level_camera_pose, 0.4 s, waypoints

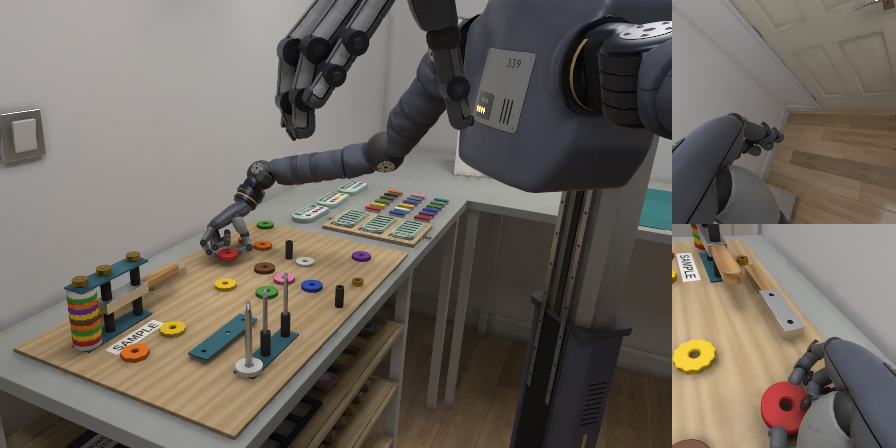R -229 548 1225, 16 89 -44, -94 0 -35, 26, tips 16 19 107, 16 75 107, 6 44 67, -9 40 60, -21 40 54. L 33 61 380, 0 100 0, 96 0 29, 96, tips 15 12 123, 21 -106 124, 4 -106 125, -13 -107 122, -28 -104 102. Camera 1423, 1 35 94, 100 -4 0
R443637556516589456406500465026t500500500i500500500m500500500r500500500l500500500 L508515345500600500596500529096t500500500i500500500m500500500r500500500l500500500

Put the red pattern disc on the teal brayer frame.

R448629536526588461416500446011t501507498i501492498m500500496r500501498l500501498
